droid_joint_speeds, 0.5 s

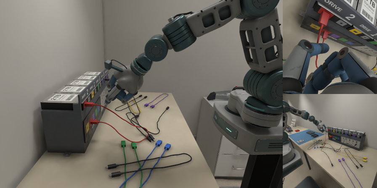R joints -70 72 17 109 17 15 102, 630 35 197, 58 -31 -75, -43 -90 4, 13, tips 0 -16 157, -23 0 95, 0 16 158, 16 0 125. Torso joints 581. Base. Camera 574 665 434, -9 -94 -33, -100 8 3

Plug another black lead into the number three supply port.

[0.06, -0.18, 0.27, -0.21, 0.45, 0.21, 0.51, 0.92, 0.000, 0.000, 0.000, 0.000, 0.000, 0.000, 0.000, 0.000, 0.000, 0.000, 0.000, 0.000, 0.000, 0.000, 0.000, 0.000]
